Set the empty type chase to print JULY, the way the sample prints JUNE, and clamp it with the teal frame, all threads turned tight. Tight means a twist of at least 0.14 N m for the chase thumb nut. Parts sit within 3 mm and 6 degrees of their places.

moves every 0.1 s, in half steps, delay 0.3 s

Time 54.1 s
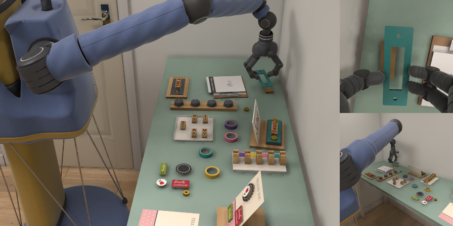C532 R589725692501600500400501494040t500468659i515530660m485530660e511615614

R398496509499506503500e499484465
R398498509501506502500e500486466
R398498509501506502500
R399498507499506503500
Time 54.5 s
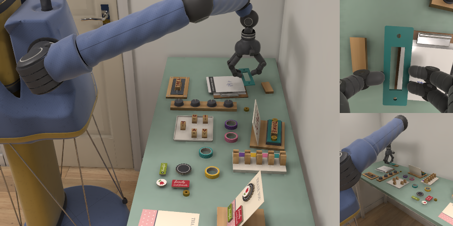C532 R569724693501600500400501498040t500468659i515530660m485530660e511610603

R397500508499504503500
R398498509501504502500
R398498509501506502500e498494488
R398498509499506503500e486468502
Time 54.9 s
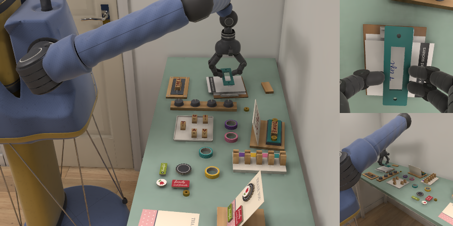C532 R548724695501600500400501502040t500468659i515530660m485530660e511608596

R398498509499506503500e485466507
R398498509499506503500e493484504
R400500509501506502500e501500502
R400502509501506502500e502506506
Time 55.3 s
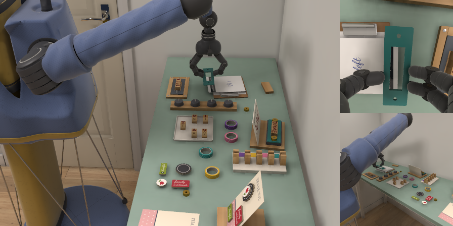C532 R526724697501600500400501506040t500468659i515530660m485530660e509602595

R404506508499504503500e503508510
R416512508499504503500e504512513
R437516507e506514513
R464518505501502502500
